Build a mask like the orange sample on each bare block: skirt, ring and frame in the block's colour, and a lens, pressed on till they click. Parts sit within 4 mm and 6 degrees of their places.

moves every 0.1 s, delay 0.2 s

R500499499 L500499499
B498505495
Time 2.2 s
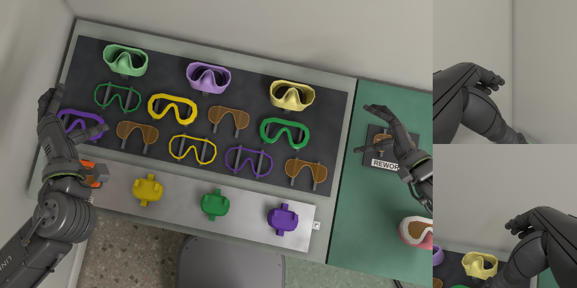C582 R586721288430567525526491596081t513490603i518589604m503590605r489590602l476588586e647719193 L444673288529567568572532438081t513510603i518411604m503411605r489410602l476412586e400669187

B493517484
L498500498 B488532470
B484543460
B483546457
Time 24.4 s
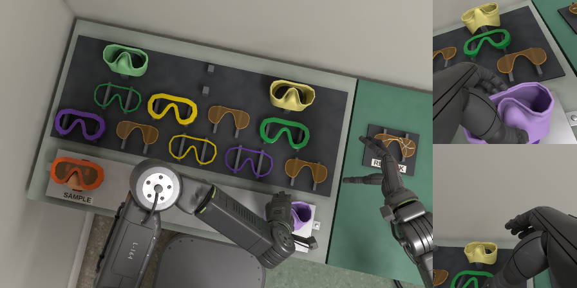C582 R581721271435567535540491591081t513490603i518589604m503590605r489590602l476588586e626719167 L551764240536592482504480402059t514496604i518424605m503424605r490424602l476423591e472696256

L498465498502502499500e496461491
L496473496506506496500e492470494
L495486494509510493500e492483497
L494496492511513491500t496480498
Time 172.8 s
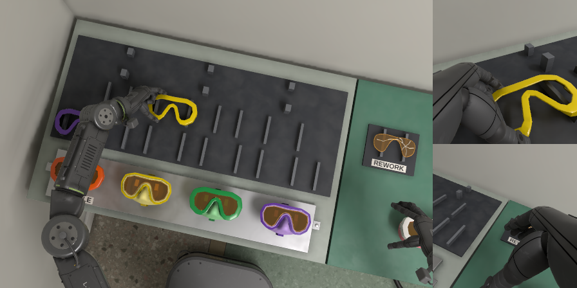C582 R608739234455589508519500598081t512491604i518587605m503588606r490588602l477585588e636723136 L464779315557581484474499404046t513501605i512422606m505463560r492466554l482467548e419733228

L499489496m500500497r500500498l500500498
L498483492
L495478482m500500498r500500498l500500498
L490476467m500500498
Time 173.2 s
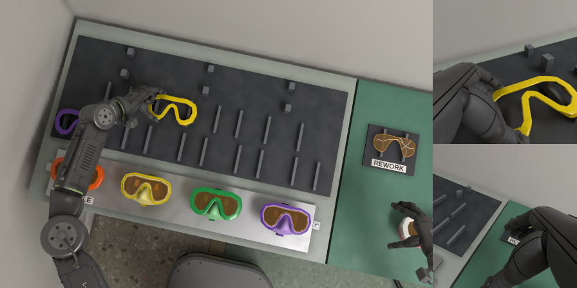C582 R608739234455589508519500598081t512491604i518587605m503588606r490588602l477585588e636723136 L464778315557581484474499404046t512500605i513421606m505463557r492467551l482467546e418732228

L486475453
L484476444500501500500
L484478440m500499499r500499499l500499499
L483480440500501500500
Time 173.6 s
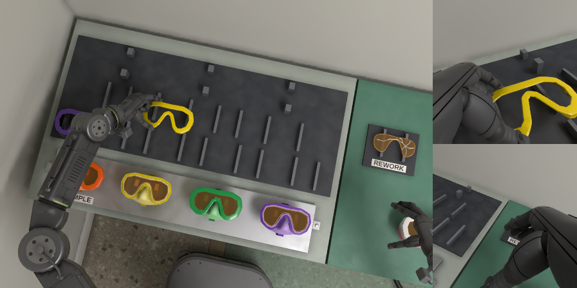C582 R608739234455589508519500598081t512491604i518587605m503588606r490588602l477585588e636723136 L461770306557581484474500403046t512500605i513421606m505463554r492467549l482467544e407727220

L483482439
L483484439
L484487440t501487501r499499499l500499500
L484490444
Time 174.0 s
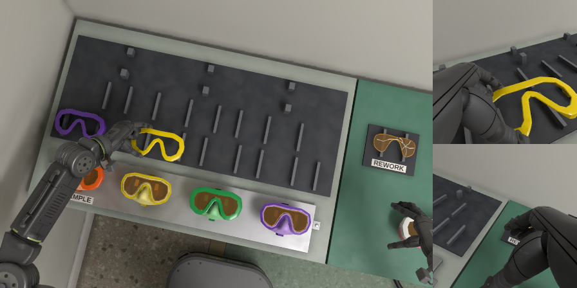C582 R608739234455589508519500598081t512491604i518587605m503588606r490588602l477585588e636723136 L455763286556581485474500403046t512500605i513421606m505462553r492466548l482466543e392725202

L486493452
L489495461
L493497474
L496498485
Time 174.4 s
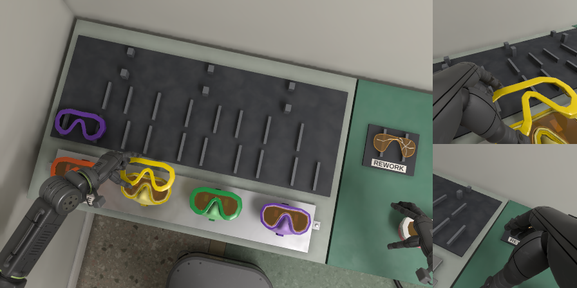C582 R608739234455589508519500598081t512491604i518587605m503588606r490588602l477585588e636723136 L450760266556581485474501403046t513500605i513421606m505462553r491465547l482465543e383730184

L499499494500501500500
hold
hold
hold
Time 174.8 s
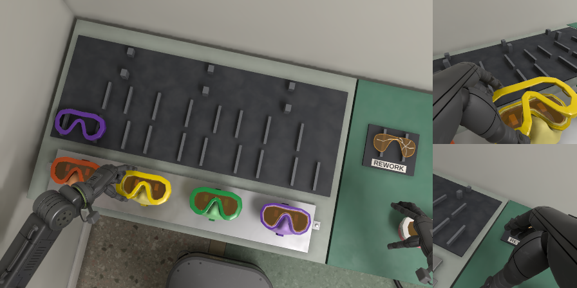C582 R608739234455589508519500598081t512491604i518587605m503588606r490588602l477585588e636723136 L448759260556581485473500404046t513500605i513421606m505462553r491465547l482465543e382732178

L499508499498501496500
L498516500497501493500
L498521500497500493500
L499521499
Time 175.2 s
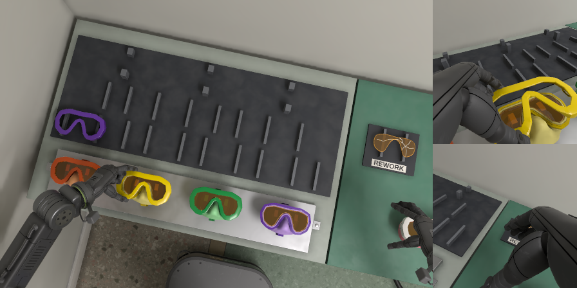C582 R608739234455589508519500598081t512491604i518587605m503588606r490588602l477585588e636723136 L448760259558580483472500404046t513500605i513421606m505462553r491465547l482465543e382732178

L500517499
L500513499
L500509499
L500506499
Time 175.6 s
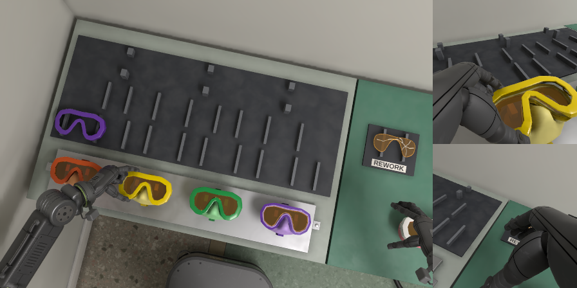C582 R608739234455589508519500598081t512491604i518587605m503588606r490588602l477585588e636723136 L448767259562576482472499404046t513500605i513421606m505462553r491465547l482465543e382732178

hold
hold
hold
Lt499493501i500507501r500499500
